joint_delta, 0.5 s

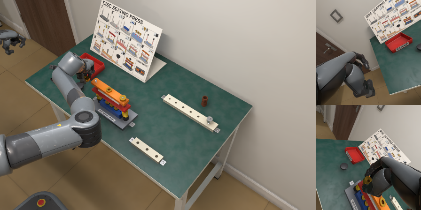R joints 74 38 -83 98 49 -52 56, 601 66 214, -1 0 -100, 84 54 -1, 21, tips 17 27 123, 25 64 124, 6 65 124, -14 42 56. L joints -20 72 6 119 45 -57 43, 491 469 205, 1 -1 -100, -97 -26 0, 19, tips 17 -22 108, 26 -70 109, 6 -44 75, -13 -40 67. Torso joints 730. Base. Camera 143 -816 1222, 45 42 -79, 69 -72 0

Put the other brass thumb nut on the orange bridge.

R524479492388639592293485t502518495i499490497m500491496r500500500 L499500501501500500500500t500500500i500500500m500500500r500500499 B500500500
